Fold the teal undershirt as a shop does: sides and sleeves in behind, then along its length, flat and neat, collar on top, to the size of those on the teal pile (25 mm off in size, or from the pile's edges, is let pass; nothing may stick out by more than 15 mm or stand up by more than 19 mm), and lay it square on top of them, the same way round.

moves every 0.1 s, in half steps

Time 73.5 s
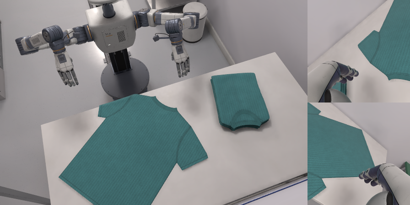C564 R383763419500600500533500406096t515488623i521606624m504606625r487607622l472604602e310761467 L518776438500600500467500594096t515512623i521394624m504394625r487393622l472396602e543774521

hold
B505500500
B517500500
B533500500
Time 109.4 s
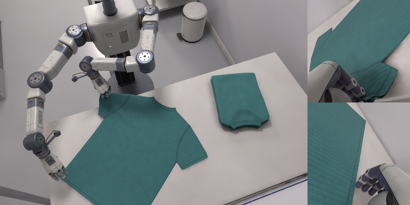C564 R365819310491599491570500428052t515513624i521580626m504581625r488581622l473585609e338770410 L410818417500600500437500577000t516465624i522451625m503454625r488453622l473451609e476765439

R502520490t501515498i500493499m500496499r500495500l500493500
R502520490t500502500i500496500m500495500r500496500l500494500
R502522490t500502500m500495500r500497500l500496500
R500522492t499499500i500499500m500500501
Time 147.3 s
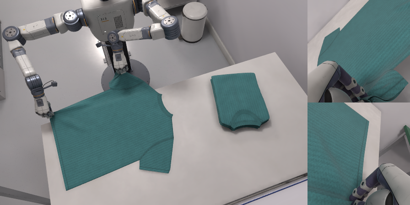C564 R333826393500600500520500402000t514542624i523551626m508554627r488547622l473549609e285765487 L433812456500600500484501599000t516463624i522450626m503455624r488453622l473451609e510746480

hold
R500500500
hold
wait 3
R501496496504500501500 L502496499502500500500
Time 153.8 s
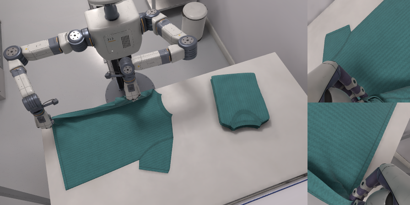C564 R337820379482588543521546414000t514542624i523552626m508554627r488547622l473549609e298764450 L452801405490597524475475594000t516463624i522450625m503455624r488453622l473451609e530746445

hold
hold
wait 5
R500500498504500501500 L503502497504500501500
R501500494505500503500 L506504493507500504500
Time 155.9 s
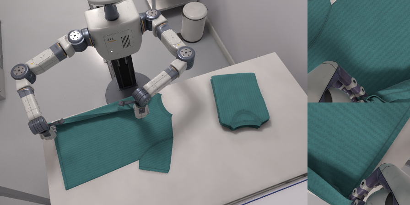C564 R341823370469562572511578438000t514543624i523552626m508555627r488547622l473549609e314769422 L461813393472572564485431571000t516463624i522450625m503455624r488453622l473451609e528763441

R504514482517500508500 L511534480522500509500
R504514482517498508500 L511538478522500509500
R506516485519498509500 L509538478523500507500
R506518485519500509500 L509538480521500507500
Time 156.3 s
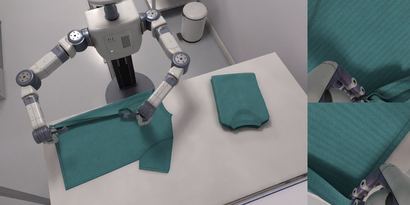C564 R342825367465550579507586449000t514543624i523552626m508555627r488547622l473549609e322772414 L463820389468558575491419558000t516463624i522450625m503455624r488453622l473451609e521770437

R504518484517500506500 L508536485519500509500
R503518488515500506500 L507534487517500508500
R504514493511500505500 L506526491513500505500
R501510494507500504500 L503518495510500502500
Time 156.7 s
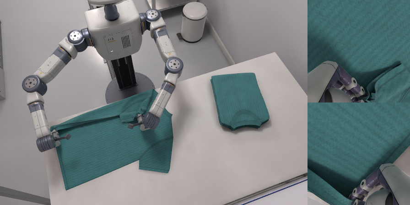C564 R342829365464539585503591459000t514543624i523552626m508555627r488547622l473549609e330774408 L464827386465546582495412547000t516463624i522450625m503455624r488453622l473451609e513776434

hold
L500502498
L500500500
hold
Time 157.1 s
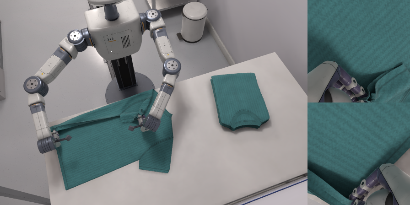C564 R342829364464538585502592460000t514543624i523552626m508555627r488547622l473549609e331775407 L464828386465544583496411546000t516463624i522450625m503455624r488453622l473451609e510777434

hold
hold
Rt506537479i496476488 Lt504466482
R500498498498500500500t504525487i497485493m496491494r499505500l498505501 L500498498498500500500t502475489i498514493m501502497r500496500l499495500
R500498498494500499500t502501497i498503498m496505498r499513500l498514501 L501498496496500499500t500497498i499495499m501488501r499487501l498485501
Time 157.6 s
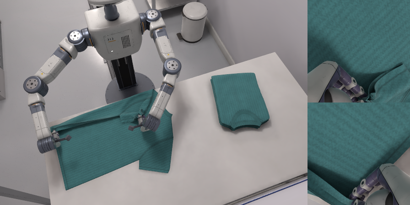C564 R342829364464539585502591459000t514543624i524553626m506556627r487550622l472552610e331775408 L464828385465545582495412546000t515462623i519449626m503453624r488451622l472449609e511776434

R502496499493500496500t501483500i499514499m498512498r499521500l499521501 L501498496494500499500t499512501i500484501m500481502r498477502l499480500
R500496498491500496500t501480501i498517500m499514499r500517500l501517500 L503498497493500496500t500515501i503483500m500478501r500486500e512486503
R501494496489500495500t501480501i498515499m499511500r501509500l501509499 L503496497493500496500t500516501i502484499m501485500r501492499
R501494496491500496500t500492501i499506500m499504501r501504500l501503499 L503496497493500496500t500506501i501493500m501493500r501496498l501495499
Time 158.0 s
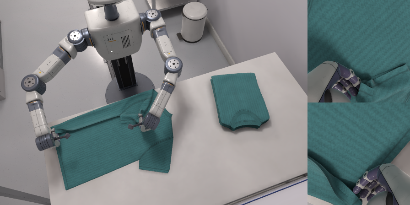C564 R343828363465546582505588452032t515523624i521570625m504570625r487568622l472571610e328774410 L465828385466550580493414551031t515476624i522430625m504430625r487433622l472431609e513774434

R502496499493500496500t500499500i499500499 L501498496494500499500i500499500m501499500
R502498499495500497500i500498500m500499500 L501498496496500499500l501498500
R500498498496500499500i500499500 L500498498496500499500t500499500
hold
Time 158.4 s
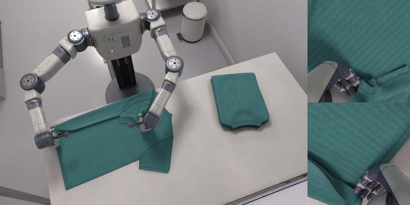C564 R343828363466549580506586449031t515524624i521569625m504569625r487570622l472572609e326773411 L465827384467553578493416553031t515476625i521431626m504430625r487430621l473428609e514773435

R500500500498500500500
hold
hold
hold
R501500496498500500500 L501500494497500497500
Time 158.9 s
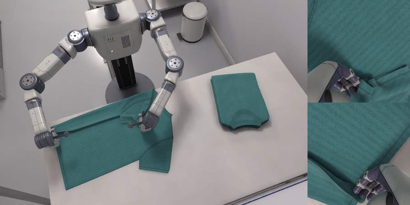C564 R343828363466550579507586449031t515524624i521570625m504569625r487570622l472572609e326773411 L465827384467553578492416554030t515476625i521431625m504430625r487430621l473428609e514773435

R502500490493500496500 L505502487495500497500
R505502487487500495500 L509502481491500496500
R508502483485500494500 L509502478487500495500
R509500480481500491500e490492506 L511500472481500493500
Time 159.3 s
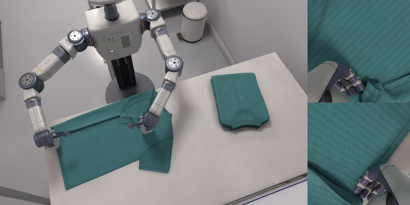C564 R344828359468559574510580441031t515524624i521570625m504569625r487570622l472572609e325773412 L467828379469561573489421561030t515476625i521431625m504430625r487430621l473428609e514772434

R510498476478500489500e485488513 L511500470480500491500
R509498478478500491500 L513498470480500491500
R509498478478500491500 L511498472480500491500
R509496480476500490500 L512496474478500491500
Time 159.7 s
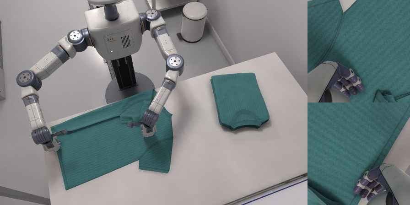C564 R347828354473573563516568428031t515524624i521570625m504569625r487570622l472572609e322771414 L470828372474573563484432572030t515476625i521431625m504430625r487430621l473428609e515770435

R507496481476500490500 L509496478478500491500
R506494483478500491500 L509494478478498491500
R506492483478502491500 L509492480478500491500
R509492481478500491500 L509490478476500490500
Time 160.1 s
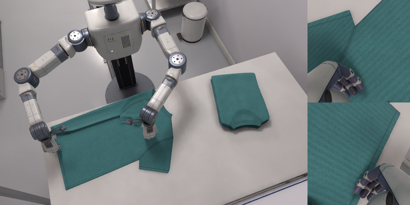C564 R348827349479584549520553418031t515524624i521570625m504569625r487570622l472572609e317771418 L472827367479584549480447582030t515476625i521431625m504430625r487430621l473428609e518767436

R509490480476500488500 L509490478476500490500e517480506
R509488478476500488500 L509490478478500491500e513482505
R510488476478500491500 L512488476478500491500e511484505
R512486474478500491500 L512486476477502493500e515484508
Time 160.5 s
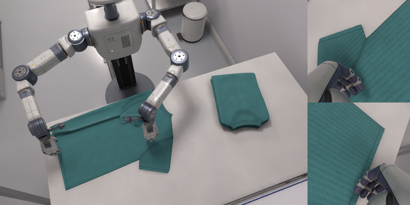C564 R351825344485593534524537410031t515524624i521570625m504569625r487570622l472572609e314770422 L475825361486593534477463590030t515476625i521431625m504430625r487430621l473428609e521764437

R515482473478500491500 L514480475477502493500
R518476469478500491500 L514474475478502491500
R520474470478500491500 L516474475478502491500
R520470466476500490500 L517470473476502490500
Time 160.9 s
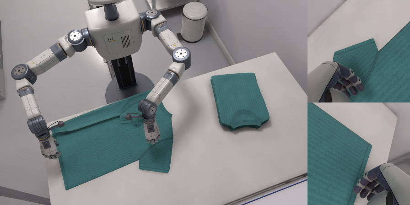C564 R355821338491598520526522406031t515524624i521570625m504569625r487570622l472572609e313770423 L478820356492598520477479595030t515476625i521431625m504430625r487430621l473428609e524760438

R520468466478500491500 L517468473476502490500
R520470468480500491500 L516470477479502493500
R520472470481500491500 L517474479483500494500
R514480477487500495500 L512480482487500495500
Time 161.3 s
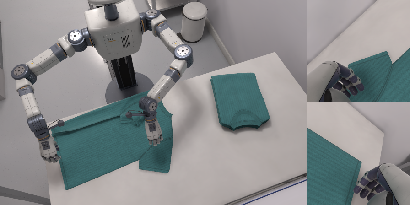C564 R360814329499600504527504404031t515524624i521570625m504569625r487570622l472572609e313770423 L482813350499600503477497597030t515476625i521431625m504430625r487430621l473428609e526757440

R510484484491500496500 L507486487491500496500
R506492491 L503492495
L502498499498500500500
L500500500
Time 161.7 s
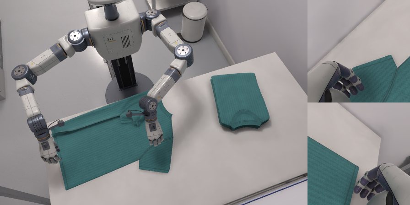C564 R361812328500600501527501404031t515524624i521570625m504569625r487570622l472572609e314770422 L483812348500600500477500597030t515476625i521431625m504430625r487430621l473428609e526756440

L500500500
R498500501t500495500i500505500m500505500r500505500l500505500 L498500501t500505500i500495500m500495500r500495500l500495500
R493500511 L493500511502498500500
R488502524502500500500 L484502523504496501500
R480502541506498501500 L475502537506492501500e500486502
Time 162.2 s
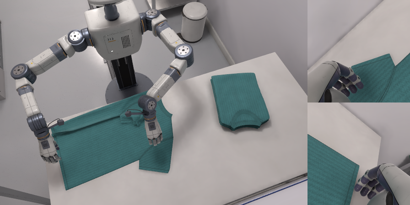C564 R360813329500600501527501404039t515520624i521574625m504573625r487574622l472576610e312770425 L482812350500600501476499597039t515480625i521426626m504426625r487426621l473424609e527756440

R473502553508496502500 L466502549507488504500
R466504564508496502500 L457504560509484504500
R465506570510496502500 L454508565510484502500
R465508568512496503500 L456508566512484503500
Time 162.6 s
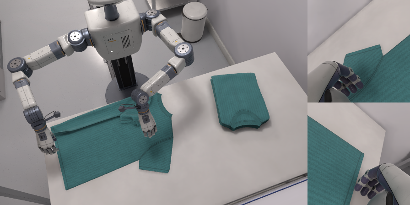C564 R353814343498600507529507405040t515519624i521574625m504574625r487575622l472576609e305768434 L473813363497600507465493594040t515481625i521426626m504425625r487425621l473423609e526754441

R466508566512496503500 L456508566511482505500e489490495
R468510564511496505500 L459510562511482505500e487488495
R469510562511496505500 L461512561511484505500
R472512559512496503500 L464512557513482505500
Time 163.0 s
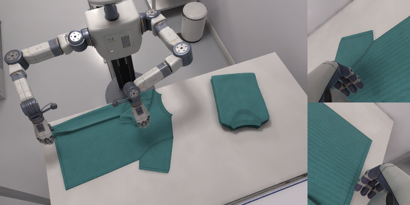C564 R346816358494599515532516406040t515519624i521574625m504574625r487575622l472576609e300765445 L463815377492599513454485587040t515481625i521426626m504425625r487425621l473423609e524752440

R472512557514494503500 L466514556515478508500
R475514554515494506500 L469514552514478510500
R476516550515494506500 L472516551514478510500
R479516544515494506500 L475516543513480507500
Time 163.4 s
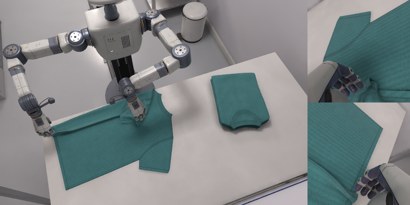C564 R340818370490597524535526410040t515519624i521574625m504574625r487575622l472576609e297762452 L456818389483596521442473577040t515481625i521426626m504425625r487425621l473423609e523755438

R481514537513496505500 L479516536511482507500
R488510526510496502500 L486512525509486506500
R491508519506496501500 L491508519505490503500e500498500
R496504509 Le498496500
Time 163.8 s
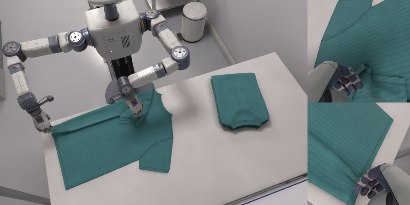C564 R337821376487594531537533413040t515519624i521574625m504574625r487575622l472576609e296761455 L452821395476594524435466568040t515481625i521426626m504425625r487425621l473423609e522757438

L500500502502500500500
R500500500 L500500500502500500500
hold
L500502500
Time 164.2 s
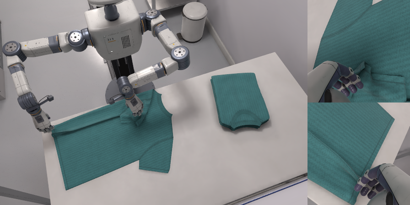C564 R336821377487594531537533413040t515519624i521574625m504574625r487575622l472576609e296761456 L452821395476594525435465567040t515481625i521426626m504425625r487425621l473423609e522757438

R500502500 L496504499500498500500
R500506500 L494506499500496500500
R500510500 L490508498500494500500
R500514500502500500500 L489512495500492500500
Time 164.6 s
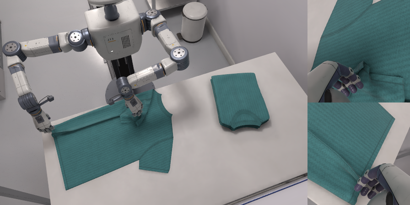C564 R336822377487594531537533413040t515519624i521574625m504574625r487575622l472576609e296761455 L451822395475594524433465566040t515481625i521426626m504425625r487425621l473423609e520758437

R500516500 L489514495500490500500
R500516500 L493514494500490500500
R500514500 L495516495498490500500
R502516500 L497516497498488500500
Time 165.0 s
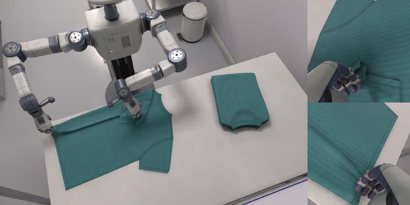C564 R336825377487594531537534414040t515519624i521574625m504574625r487575622l472576609e297761455 L449825394474594522428466561040t515481625i521426626m504425625r487425621l473423609e518760436

R502516500 L499514498500488500500
R500516500 L503514495500490500500
R503514495 L510516492500494500500
R505514489 L519516488
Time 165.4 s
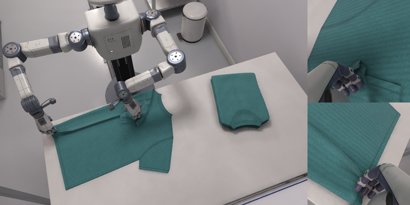C564 R336828377487594531537534414040t515519624i521574625m504574625r487575622l472576609e297762454 L450828393472594520424466556040t515481625i521426626m504425625r487425621l473423609e517762435

R508510485 L528512486
R508504483 L530506487
R509500481 L529502488
R509500480 L531500489e519494509
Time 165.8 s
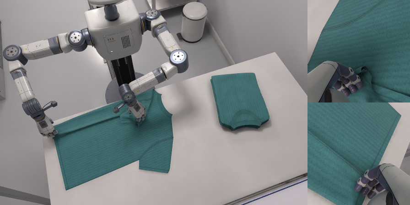C564 R339830373487594531537534414040t515519624i521574625m504574625r487575622l472576609e298763450 L456830390472594520424466555040t515481625i521426626m504425625r487425621l473423609e521763437

R509500478 L532500487e517490508
R509500478 L532498487e517494508
R509500478 L532500487
R510500476 L532500487
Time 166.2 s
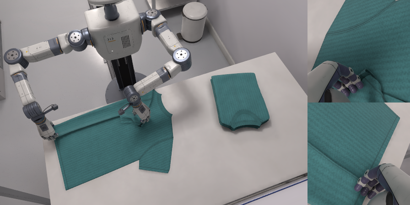C564 R340830368487594532537534414040t515519624i521574625m504574625r487575622l472576609e300765445 L463830387472594520424466555040t515481625i521426625m504425625r487425621l473423609e525762439

R510500476 L531500489
R510500476 L531500489
R509500478 L530500487
R509500480 L530500487
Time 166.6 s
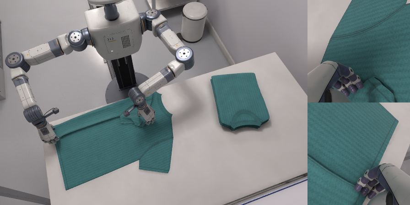C564 R343830363487594532537534414040t515519624i521574625m504574625r487575622l472576609e302767441 L470830385472594520424466555040t515481625i521426625m504425625r487425621l473423609e528762441

R509496480 L528496488
R509494480 L528492488
R507490479 L528486486
R509488480 L528484488
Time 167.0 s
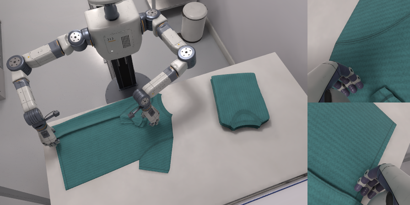C564 R344829358487594532537534414040t515519624i521574625m504574625r487575622l472576609e304768437 L476829382472594520424466555040t515481625i521426625m504425625r487425621l473423609e531762442

R509488481 L523484489
R506488483 L521484489
R505490487e508496485 L514488491
R502494490e504496491 L510492494
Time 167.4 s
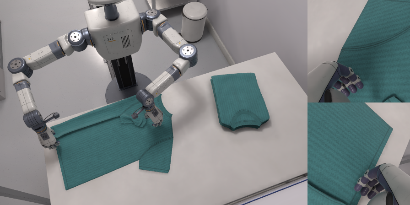C564 R346826355487594532537534414040t515519624i521574625m504574625r487575622l472576609e306769433 L480825380472594520424466555040t515481625i521426625m504425625r487425621l473423609e532760444

Re501494494
hold
R500498500 L500498500
hold
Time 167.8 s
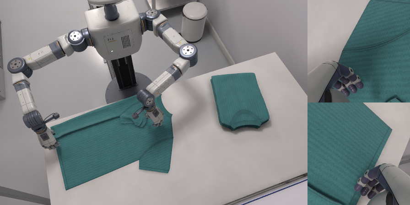C564 R346826354487594531537534414040t515519624i521574625m504574625r487575622l472576609e306768433 L481825379472594520424466555040t515481625i521426625m504425625r487425621l473423609e533760444

Rt500505500i500496500m500495500r500495500l500496500
R502500499 L492498500
R505498495i500496500l500496500 L483494502
R508496492498500500500t501507499i500497499 L472488504e484488490
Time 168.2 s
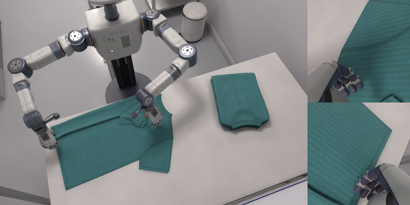C564 R347826354487594531537534413031t515524624i521570625m504569625r487570622l472572610e306768432 L479824380472594520424466555040t515481625i521426625m504425625r487425621l473423609e532760443

R511496490496500499500t500501500i500499500 L464486504e477484486
R513494489496500499500t500506499i500497499m500498499 L456486504
R513494487497500497500t500497501i500502501m501500500 L452488505
R516492485495498497500i500500501m500501500 L450490505
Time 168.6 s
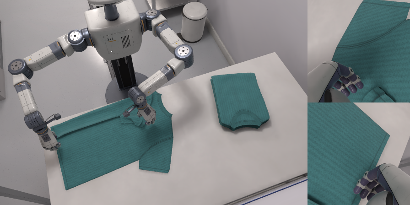C564 R350824351488595529538531413027t515527624i521569625m504568625r487570622l472572610e307768431 L469821381472594520424466555040t515481625i521426625m504425625r487425621l473423609e526757440

R516494485494498499500 L449494506
R516494485494498499500t500499500 L451498507
R514494485497500497500 L451500507
R516492485497500497500 L449504506
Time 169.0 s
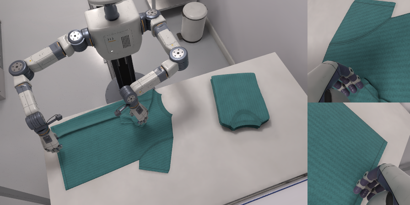C564 R353823347489596525539527412030t515525624i521569626m504570625r487570622l472572610e309769429 L458821382472594520424466555040t515481625i521426625m504425625r487425621l473423609e520758437

R516492485495500497500 L447510508
R516494485494498499500 L451518509
R516494485496498499500 L459526509e470510489
R516494485496498499500 L483536502e485512494
